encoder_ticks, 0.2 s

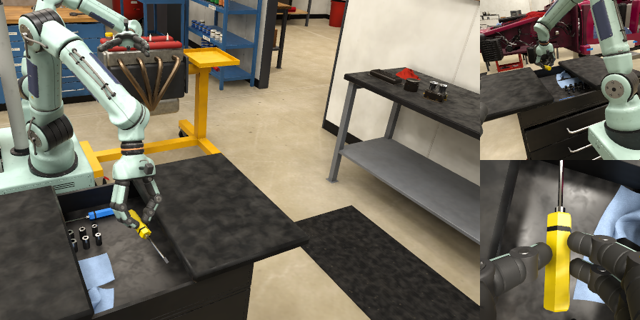R joints 60 -2 -5 108 -46 47 113, 195 -774 1053, -8 -40 -91, -98 -14 15, 15, tips 0 -19 175, 15 16 177, -15 20 178. L joints 7 14 8 108 18 117 -70, 410 46 1287, -38 -92 -7, -93 38 -1, 152, tips 0 92 177, 15 -91 178, -15 -91 178. Torso joints 490. Camera -62 -1660 1748, 47 74 -48, 86 -50 8
2731,2022,1991,3273,1520,2583,3334,15,0,-19,175,15,16,177,-15,20,178,2132,2210,2144,3281,2250,3377,1255,152,0,92,177,15,-91,178,-15,-91,178,490

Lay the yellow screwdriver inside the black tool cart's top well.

2738,2006,1988,3295,1499,2603,3403,0,0,9,160,15,-3,169,-15,-7,165,2132,2210,2143,3281,2251,3376,1255,152,0,92,177,15,-91,178,-15,-91,178,491
